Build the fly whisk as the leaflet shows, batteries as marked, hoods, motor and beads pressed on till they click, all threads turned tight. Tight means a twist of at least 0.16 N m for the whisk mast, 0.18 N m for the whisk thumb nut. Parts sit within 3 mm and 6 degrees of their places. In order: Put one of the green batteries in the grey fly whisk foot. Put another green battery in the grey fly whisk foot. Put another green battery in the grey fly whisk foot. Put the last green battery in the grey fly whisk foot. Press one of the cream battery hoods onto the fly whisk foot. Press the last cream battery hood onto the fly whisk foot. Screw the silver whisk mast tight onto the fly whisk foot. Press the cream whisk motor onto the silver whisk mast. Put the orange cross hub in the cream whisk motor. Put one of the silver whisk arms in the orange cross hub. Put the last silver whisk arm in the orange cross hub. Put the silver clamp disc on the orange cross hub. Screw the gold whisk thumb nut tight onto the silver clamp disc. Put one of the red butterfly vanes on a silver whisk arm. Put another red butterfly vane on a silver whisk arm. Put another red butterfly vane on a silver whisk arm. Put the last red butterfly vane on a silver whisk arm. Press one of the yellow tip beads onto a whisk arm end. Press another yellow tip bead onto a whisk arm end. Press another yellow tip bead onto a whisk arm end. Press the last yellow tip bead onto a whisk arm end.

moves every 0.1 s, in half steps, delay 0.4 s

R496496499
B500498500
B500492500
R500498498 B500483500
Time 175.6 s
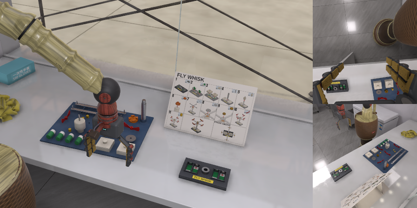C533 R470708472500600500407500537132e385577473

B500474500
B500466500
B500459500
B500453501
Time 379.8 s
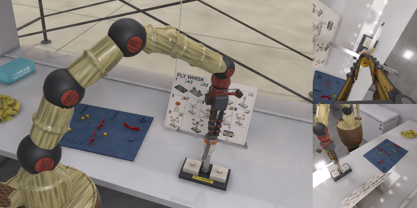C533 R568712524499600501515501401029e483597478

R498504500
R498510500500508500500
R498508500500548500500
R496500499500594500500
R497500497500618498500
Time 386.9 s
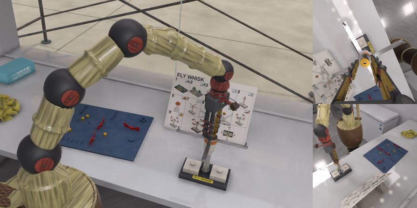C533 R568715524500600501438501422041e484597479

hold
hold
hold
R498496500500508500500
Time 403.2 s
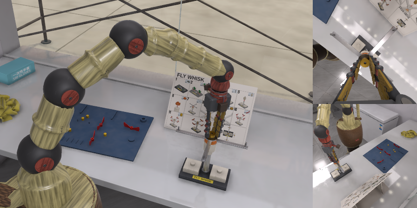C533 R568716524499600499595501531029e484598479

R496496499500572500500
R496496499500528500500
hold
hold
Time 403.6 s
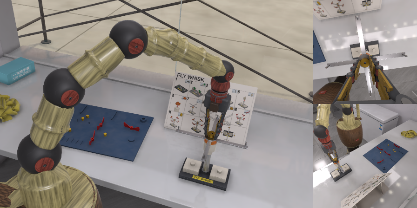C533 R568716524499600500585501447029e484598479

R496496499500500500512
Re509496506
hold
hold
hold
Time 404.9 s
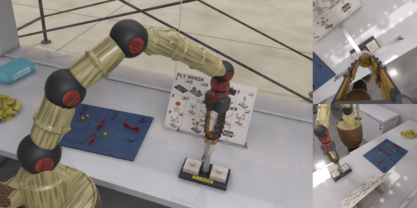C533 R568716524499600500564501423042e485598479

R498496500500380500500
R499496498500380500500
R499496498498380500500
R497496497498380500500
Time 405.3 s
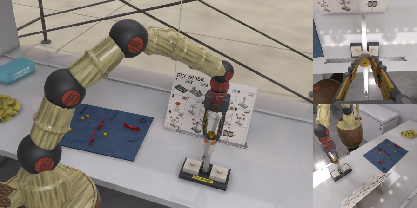C533 R568716524500600500598500479041e484597479

R498496500500380500500
R499496498500380500500
R499496498500380500500
R498496500500380500500
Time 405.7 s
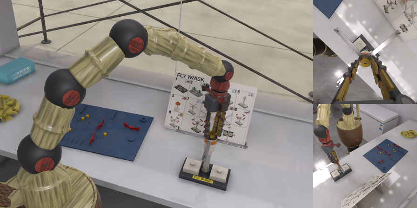C533 R568716524500600499579501561041e484598479

R498496500500382500500
R498496500500382500500
R496496499500380500500
R496496499500380498500
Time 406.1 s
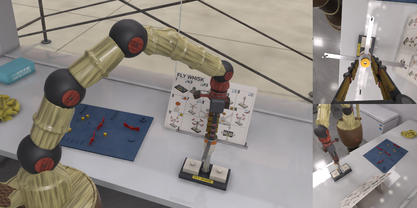C533 R568716524500600499504501600041e484598479

R496496499500380498500
R498496500500380500500
R498496500498380500500
R498498500498380500500
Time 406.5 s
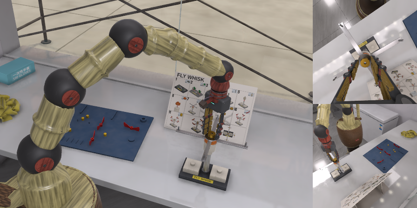C533 R568715524500600500426500567041e484598479

R496496501500380500500
R496496499500380500500
R496496499500380498500
R494496499500388500481
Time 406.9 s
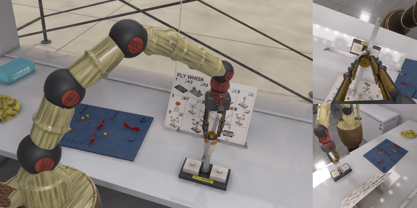C533 R568716524500600500401500486041e484598479

R494496499500430500500
R496496499500474500500
hold
R499496498
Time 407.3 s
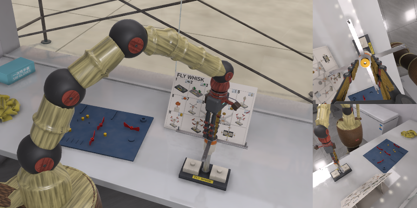C533 R568716524500600501446501416041e484598479

hold
hold
hold
R498496500500508500490
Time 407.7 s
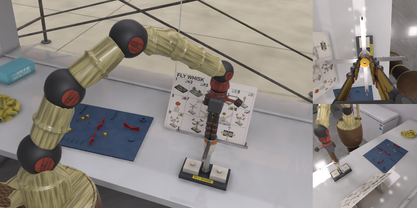C533 R568716524500600500465500406030e484598479

R498496500500548498500
R498496500500590498500
R498496500500614500500
R499496498502618500500
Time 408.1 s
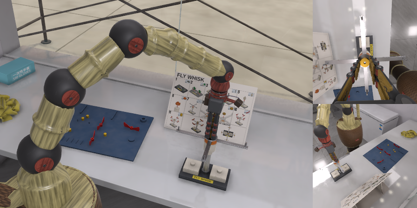C533 R568716524499600501465500406029e484598479

R499496498502618499500
R499496498500618498500
R499496498500620500500
R499496498500620500500
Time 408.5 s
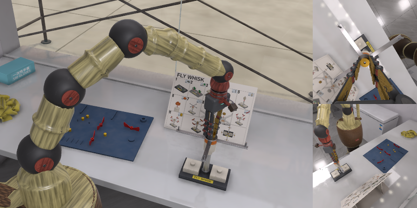C533 R568716524500600500415500447029e484598479

R497496497500618498500
R497496495500618498500
R497496495500620498500
R497496497500620500500
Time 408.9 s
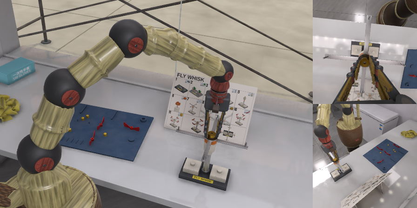C533 R568716524500600500405500530029e484598479

R495496497500618500500
R495496497500618500500
R495496497500618500500
R495496497500618500500
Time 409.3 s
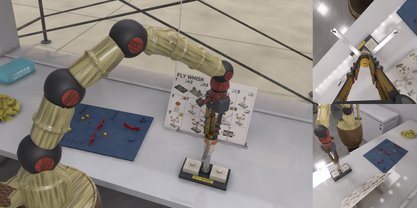C533 R568716524500600500461500592029e484598479

R494496499500614500500
R494496499500608500500
R494496499500600500500
R494496499500592500500
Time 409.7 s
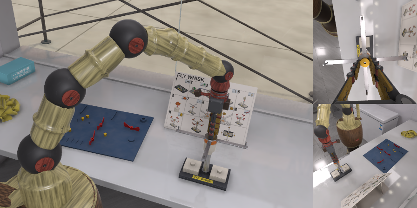C533 R568716524500600499544501590029e484598479

R494496499500584500500
R494496499500576500500
R496496499500566500500
R496496499500552500500
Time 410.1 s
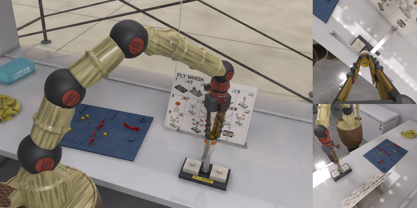C533 R568716524499600499594501534029e484598479

R496496501500532500500
R496496501
hold
hold
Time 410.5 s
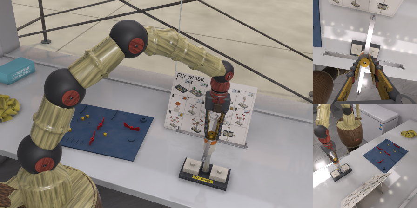C533 R568716524499600499599500485029e484598479

R496496499502502500513
hold
hold
hold
R498496500
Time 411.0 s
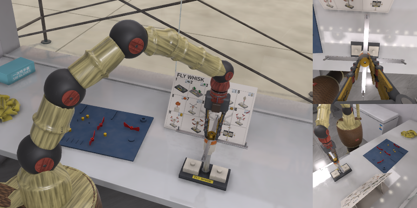C533 R568716524499600499597500476029e484598479

hold
hold
hold
R496474499
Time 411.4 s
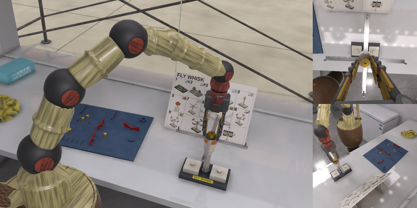C533 R568716524499600500597501475042e484598479

R491450504500498500486
R470440523500488498500
R444450544500476500500
R428480560500468500500
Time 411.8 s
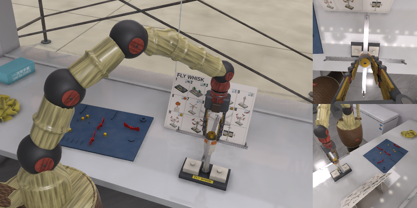C533 R568716524499600500597501475042e484598479

R421512569500466500500
R420538567500466502500
R424542566500466500500
R425544564502466500500
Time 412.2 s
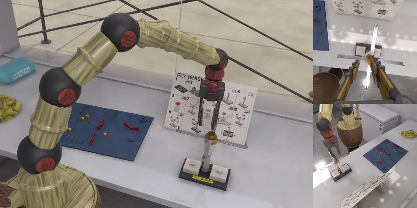C533 R560705531500600500599500487033e478593479

R422544565502466500500
R421546563500466500500
R422548565500466500500
R424548566502466500500
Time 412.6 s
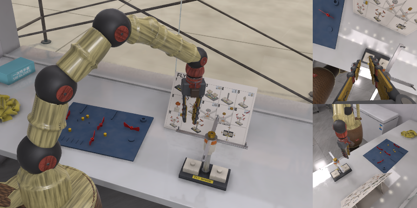C533 R544713545500600499599500512028e472593486

R425548564502466500500
R425546564502466500500
R425546564502466500500
R425546564502468500500
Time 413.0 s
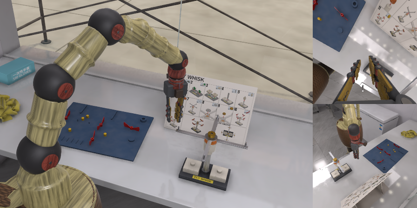C533 R528724559500600499593500536028e468595494

R424546566502468500500
R424546566502466500500
R425546564502466500500
R427546564502466500500
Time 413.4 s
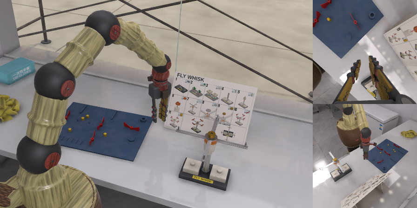C533 R513735573500600499581500558028e463600503

R427548564502466500500
R432548559501470502500
R440546551501474502500
R460538536502480500500
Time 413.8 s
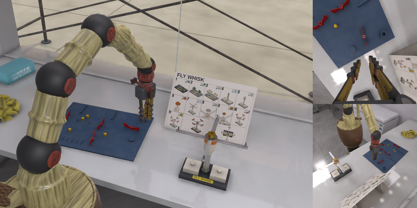C533 R497745587501600499565500576028e458607514

R479526519502488500500
R492514506
R500506500
Re505504512
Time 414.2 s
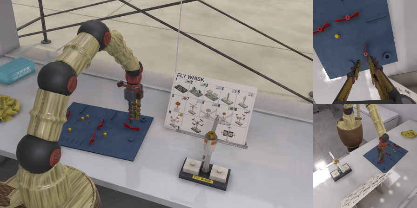C533 R483756599500600499547501588028e453616524

R500498498502500500500
hold
hold
hold
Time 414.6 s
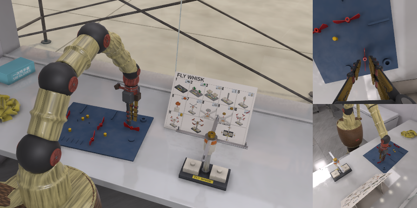C533 R481760601500600499544501590028e452619527

hold
R503496497
R505496495
hold
hold
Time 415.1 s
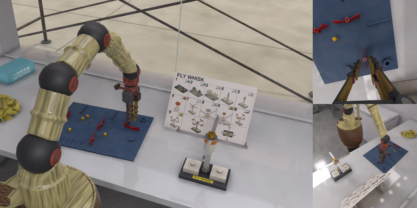C533 R481760601500600500544500590028e452619527

hold
R501518496
R501540496
R501548496
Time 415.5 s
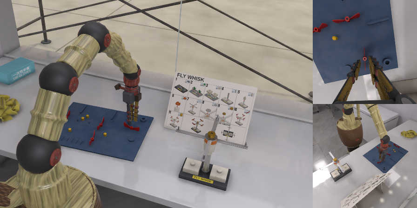C533 R482760601500600500544500590028e453619527

R502536499
R501522496
R501508496
R500500498
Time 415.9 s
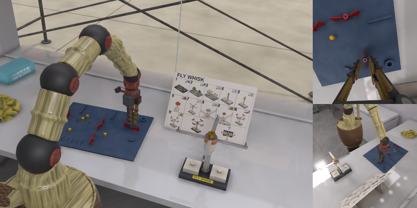C533 R482765601500600500544500590028e453621529

hold
hold
R500496498500500500480
hold
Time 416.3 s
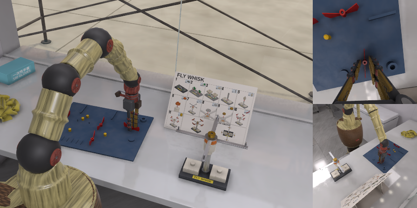C533 R482770601500600500544500590028e454625530

hold
hold
hold
hold
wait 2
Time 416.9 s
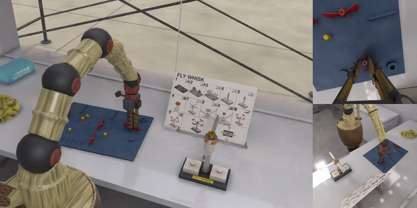C533 R482770601500600500544500590027e454625531

hold
hold
hold
hold
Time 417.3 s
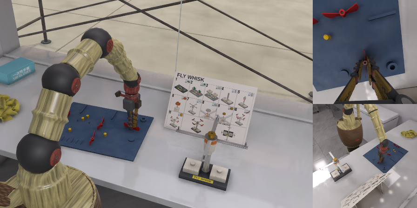C533 R482770601500600500544500590014e454625531

R501476496
R501452496
R501420494
R503400488
R510386486
R513386479
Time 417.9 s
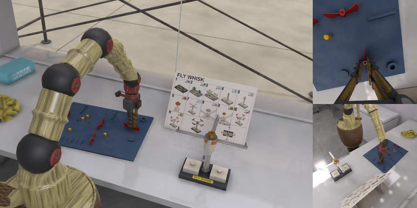C533 R482769601500600500544500590013e454624530

R520388470
R526392459
R536402447498498500500
R543412434
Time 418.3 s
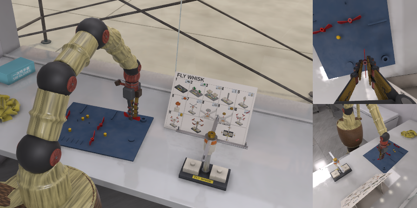C533 R483750599500600501544499590013e452612523

R550426424498498500500
R556440415500496502500
R562458408
R565468405498496500500
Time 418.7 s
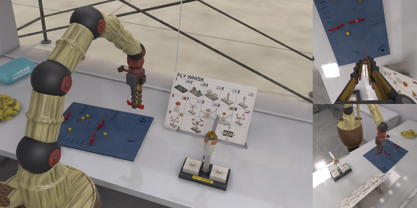C533 R488728592500600501544499590013e451599511

R565474405
R563474404
R563476404498498500500
R563476404498496500500
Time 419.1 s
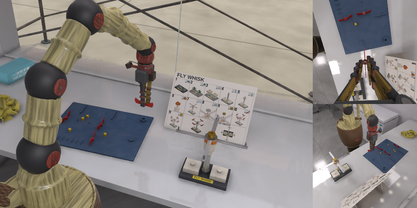C533 R499716575500600501542499591013e452590497

R563476404498496500500
R563476404498496500500
R563474404
R563474404497496497500
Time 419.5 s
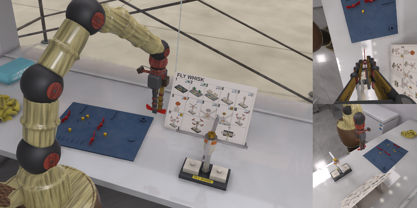C533 R513711556500600501541499591013e455585485

R563474404
R563476404498496500500
R563476404
R562478406499496498500
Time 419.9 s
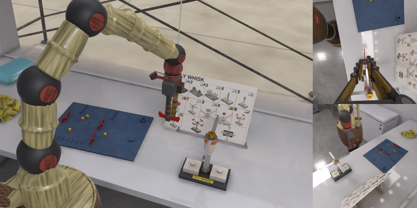C533 R526706536499600501538499592013e457582476

R561486404
R560498406
R556518413498498500500
R549536428498496500500
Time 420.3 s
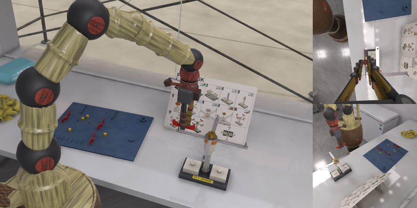C533 R540701516499600501536499593013e460581468

R530542454
R512538478
R499522494
R497510497
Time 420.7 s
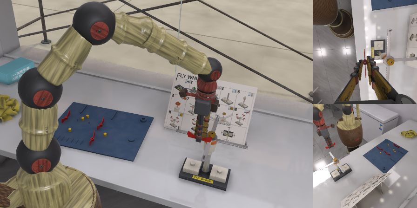C533 R553701497500600501534499594013e466582462

hold
R499500498
hold
hold
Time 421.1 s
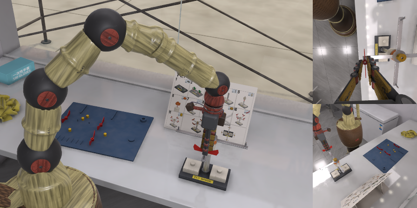C533 R557710491500600501533500594013e471585462

hold
hold
R494496499
R492496500
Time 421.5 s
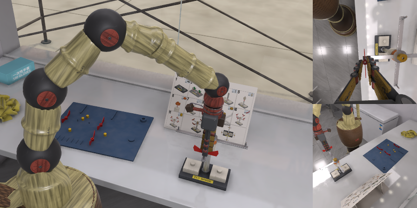C533 R557710491500600501533499594013e471585462

hold
hold
hold
R498504500
R498510501500500502500
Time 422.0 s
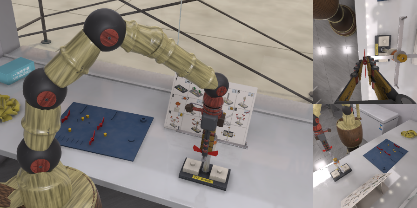C533 R557710491500600501533499594013e471585462

R498512501
R498506500
R498500500
hold
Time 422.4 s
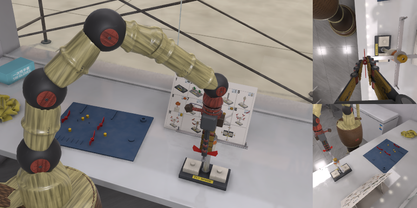C533 R556711491500600501533500594013e471585462

hold
R496508499
R498520500
R498522500
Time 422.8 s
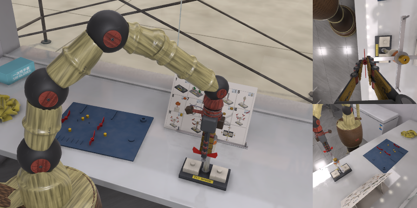C533 R557713491499600500533500594013e472586462

R498514500
hold
R496500499
hold
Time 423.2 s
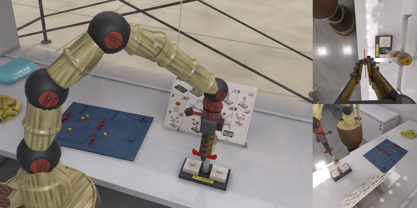C533 R556716491499600500533500594013e473587463

hold
R498498500500500500511
hold
hold
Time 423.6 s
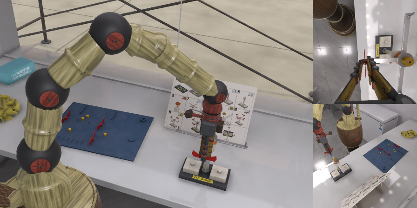C533 R557717491499600500533500594013e474588463

hold
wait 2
R497496497
hold
hold
